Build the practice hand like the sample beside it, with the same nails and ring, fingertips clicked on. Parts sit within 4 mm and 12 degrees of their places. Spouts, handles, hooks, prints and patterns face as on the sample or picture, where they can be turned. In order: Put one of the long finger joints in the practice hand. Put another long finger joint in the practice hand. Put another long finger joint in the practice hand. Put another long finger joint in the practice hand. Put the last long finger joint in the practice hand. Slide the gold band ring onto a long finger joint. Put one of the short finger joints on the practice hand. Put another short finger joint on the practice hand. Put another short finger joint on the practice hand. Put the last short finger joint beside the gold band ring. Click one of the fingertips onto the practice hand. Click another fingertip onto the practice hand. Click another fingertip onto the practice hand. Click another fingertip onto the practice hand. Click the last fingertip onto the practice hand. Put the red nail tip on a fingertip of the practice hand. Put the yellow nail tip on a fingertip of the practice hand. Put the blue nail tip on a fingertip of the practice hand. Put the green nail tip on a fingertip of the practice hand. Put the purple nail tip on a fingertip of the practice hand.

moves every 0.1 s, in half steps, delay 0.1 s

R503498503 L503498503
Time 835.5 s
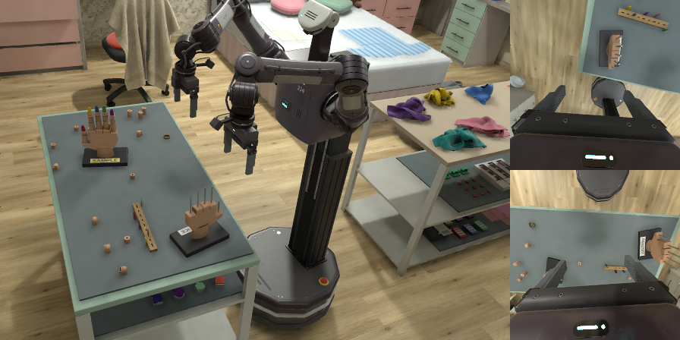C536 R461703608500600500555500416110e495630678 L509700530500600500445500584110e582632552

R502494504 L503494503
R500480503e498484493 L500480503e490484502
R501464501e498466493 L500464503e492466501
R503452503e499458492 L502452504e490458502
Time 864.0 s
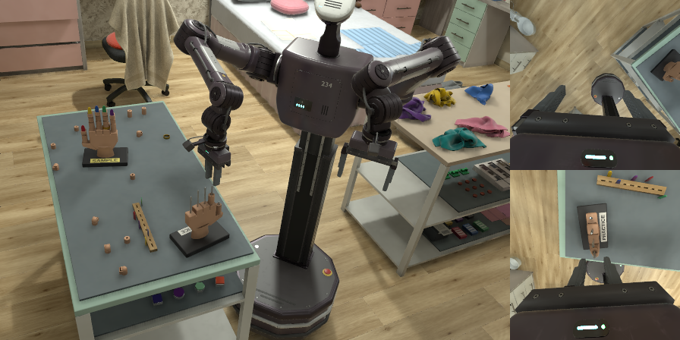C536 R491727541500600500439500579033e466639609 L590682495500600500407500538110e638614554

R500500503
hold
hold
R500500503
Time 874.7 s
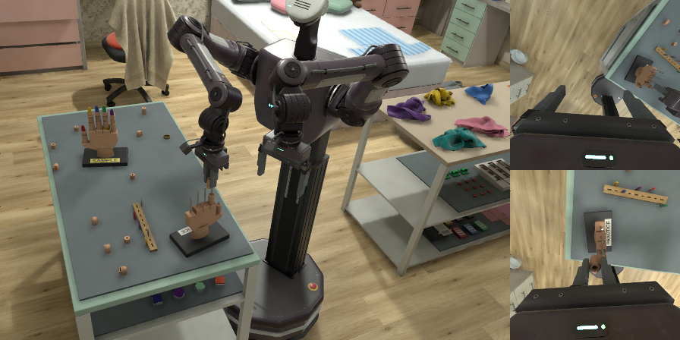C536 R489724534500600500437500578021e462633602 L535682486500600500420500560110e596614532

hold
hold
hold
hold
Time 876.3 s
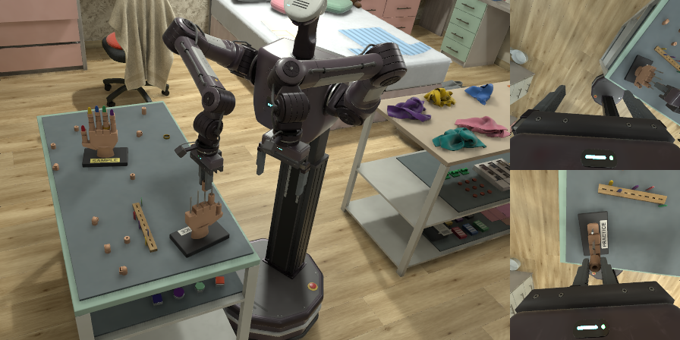C536 R486733537500600500438500578021e458639602 L535682486500600500420500560110e596614532

R499554504
R499540504
R499524504
R499510504
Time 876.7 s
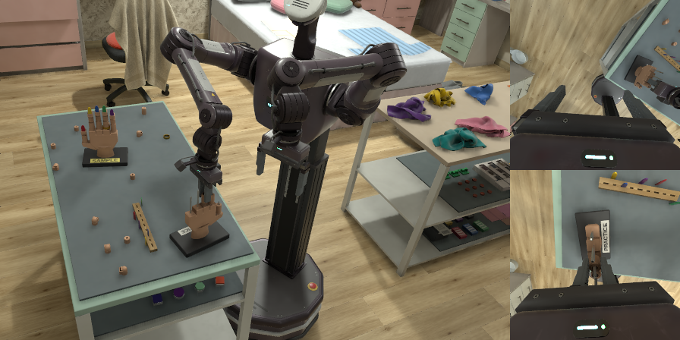C536 R486743537500600500438500578021e457644600 L535682486500600500420500560110e596614532

hold
hold
R499500504500500500512
hold
hold
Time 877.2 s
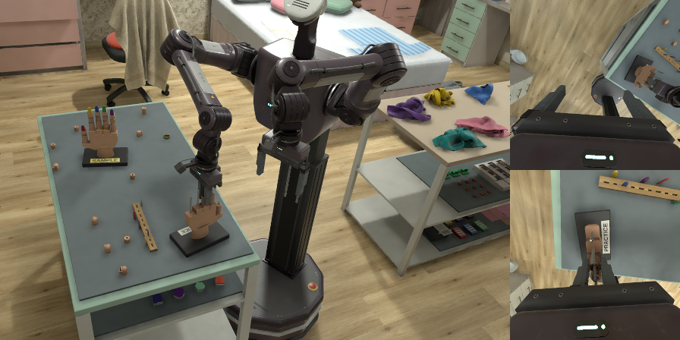C536 R486744537500600500438500579025e457644600 L535682486500600500420500560110e596614532

R500500503
R501492501
R501458501e507476507
R502426504e511458515
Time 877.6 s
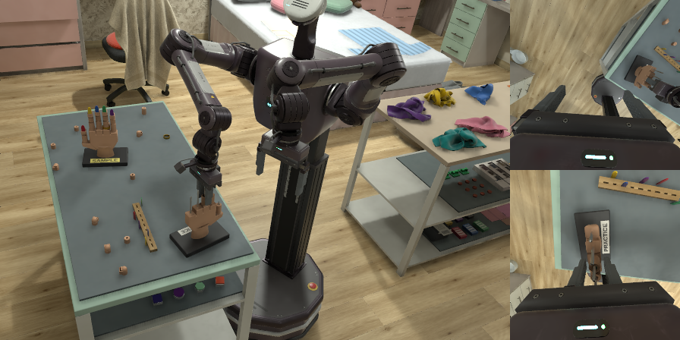C536 R485740537500600500438500578033e458642601 L535682486500600500420500560110e596614532

R502422504
R502438504
R499466504
R499488501
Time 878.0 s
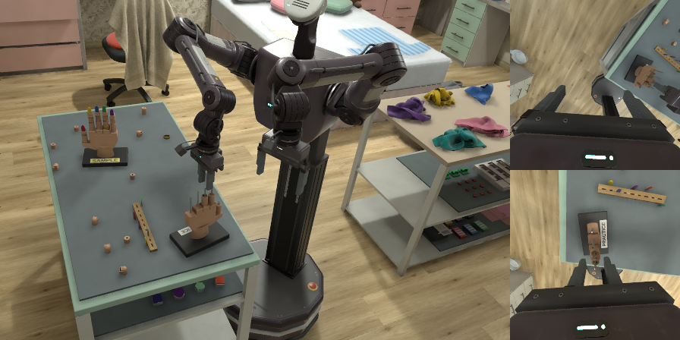C536 R486727537500600500438500578033e459635604 L535682486500600500420500560110e596614532

hold
hold
hold
B498495495
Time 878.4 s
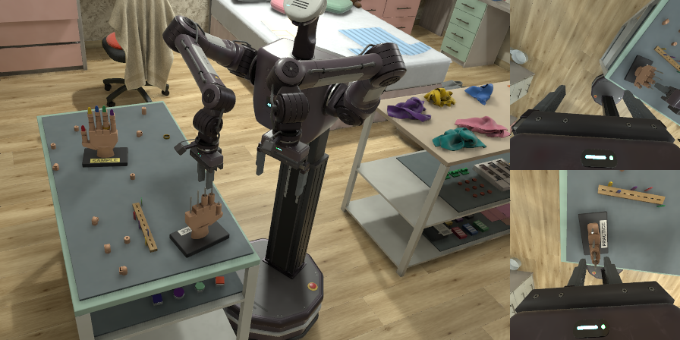C536 R486727537500600500438500578033e459635604 L535682486500600500420500560110e596614532

B495487487
B491478477
B487470468
B483462460
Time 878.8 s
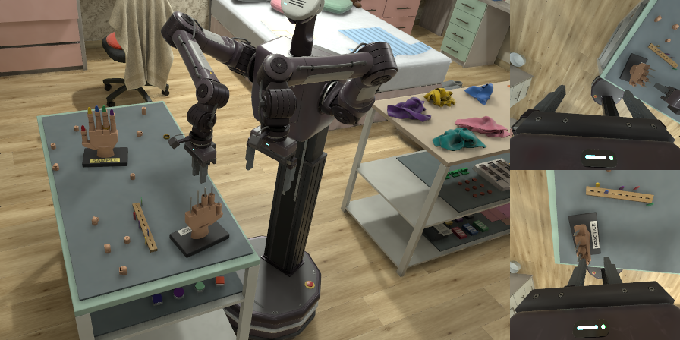C536 R475727550500600500443500582033e453635620 L521682496500600500424500565110e585614538

B479455453
B477450447
B475446442
B473443438
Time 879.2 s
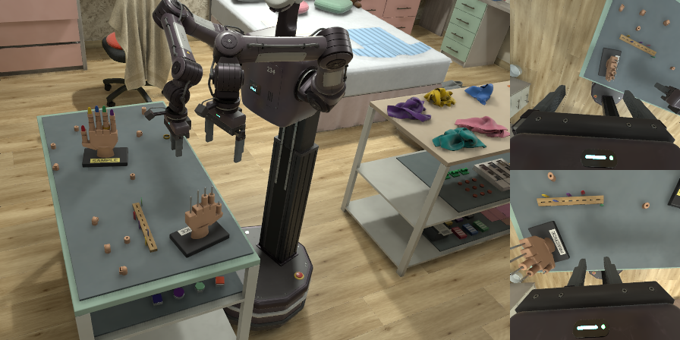C536 R453727587500600500457500590033e442635659 L489682527500600500435500576110e559614558

B472441436
B471440435
B471440436
B473442438
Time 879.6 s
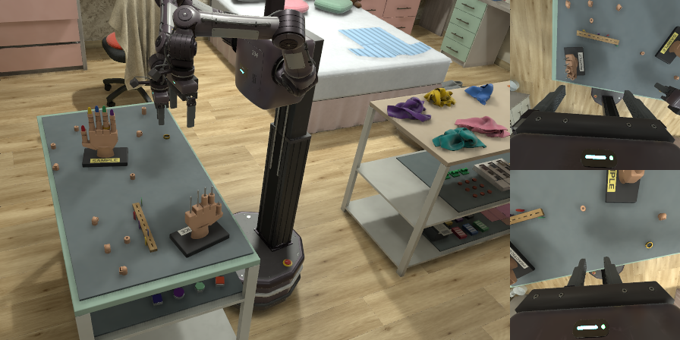C536 R434727637500600500476500597033e438635709 L457682571500600500452500588110e533614586

B475446442
B477450446
B479455452
B483462459
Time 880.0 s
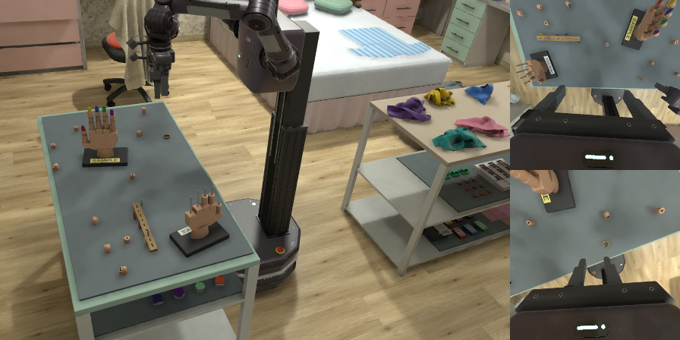C536 R426727682500600500493500600033e442635752 L438682612500600500467501594110e514614615

B487470467
B490477476
B494486486
B498495495
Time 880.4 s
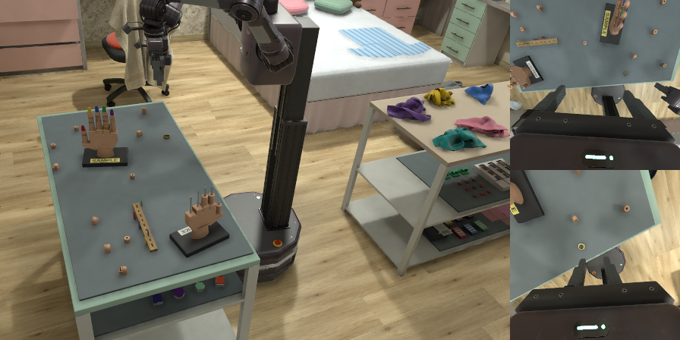C536 R425727703500600499501501600033e446635771 L432682633500600499475501597110e508614629

hold
hold
hold
hold
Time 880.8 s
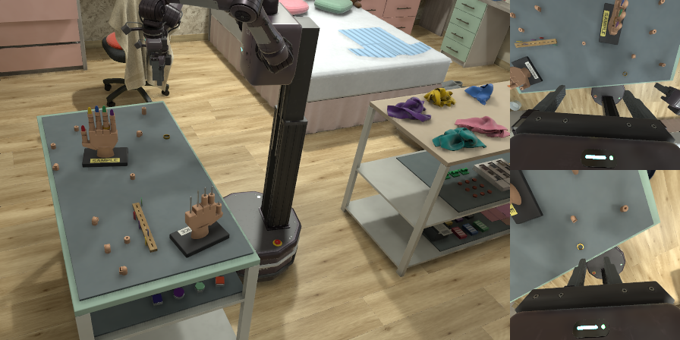C536 R425727701500600500501500600033e446635771 L431683631500600500475500597110e508614629

hold
hold
hold
hold
